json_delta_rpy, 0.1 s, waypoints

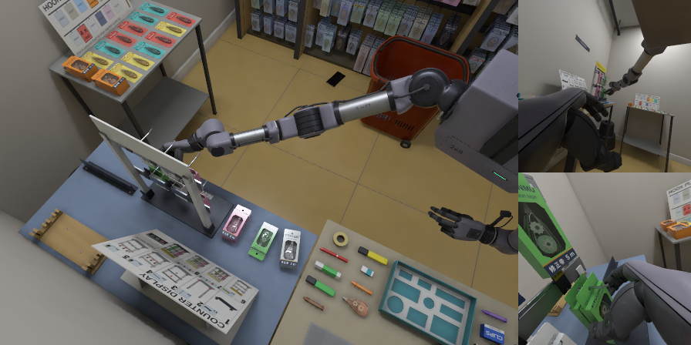R 647 -745 126, 84 20 -51, 23 -97 -1, 54, tips 14 12 124, 24 81 125, 5 81 126, -12 42 56, -28 39 51. L 80 38 53, -16 -87 -47, -76 41 -50, 63, tips 15 -8 124, 24 -86 126, 5 -86 125, -11 -40 66, -27 -38 59. Base. Camera 799 -138 1072, -35 -33 -88, -69 73 -1

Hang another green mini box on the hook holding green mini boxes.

{"right": {"position": {"x": 0.0, "y": -0.1, "z": 0.1}, "grip": 0.66, "thumb": {"thumb_x": 0.2, "thumb_y": -4.6, "thumb_z": 0.0}, "index": {"index_x": 1.0, "index_y": 5.1, "index_z": 0.0}, "middle": {"middle_x": 0.0, "middle_y": 5.1, "middle_z": 0.0}, "ring": {"ring_x": 0.0, "ring_y": -0.5, "ring_z": 3.0}, "little": {"little_x": 0.1, "little_y": -0.5, "little_z": 2.0}}, "left": {"rotation": {"roll": 0.3, "pitch": 0.4, "yaw": 0.3}, "thumb": {"thumb_x": 0.1, "thumb_y": 0.0, "thumb_z": 0.0}, "index": {"index_x": -0.4, "index_y": 0.2, "index_z": 0.0}, "middle": {"middle_x": 0.0, "middle_y": -0.6, "middle_z": 0.0}, "ring": {"ring_x": -0.3, "ring_y": 0.0, "ring_z": 0.1}, "little": {"little_x": -0.2, "little_y": 0.1, "little_z": 0.1}}, "base": {"forward": -0.1, "left": -0.2, "turn_left": 0.0}}
